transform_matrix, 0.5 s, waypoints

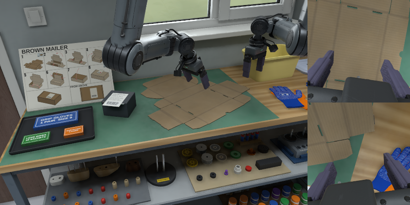R 340 -242 921, 0 0 -100, 47 -88 0, 94. L 314 31 915, 20 -37 -91, -88 -47 0, 94. Base. Camera -637 348 1376, 87 -10 -49, -15 -99 -6
right matrix: 0.882 0.472 0.000 0.340 0.472 -0.882 0.001 -0.242 0.001 -0.001 -1.000 0.921; gripper: 0.094
left matrix: 0.429 -0.881 0.197 0.314 -0.800 -0.473 -0.369 0.031 0.418 0.000 -0.908 0.915; gripper: 0.094
base: 0.000 0.000 0.000

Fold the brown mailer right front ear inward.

right matrix: 0.882 0.471 0.000 0.339 0.471 -0.882 0.001 -0.240 0.000 -0.001 -1.000 0.872; gripper: 0.054
left matrix: 0.429 -0.881 0.197 0.318 -0.801 -0.472 -0.369 0.021 0.418 0.001 -0.908 0.856
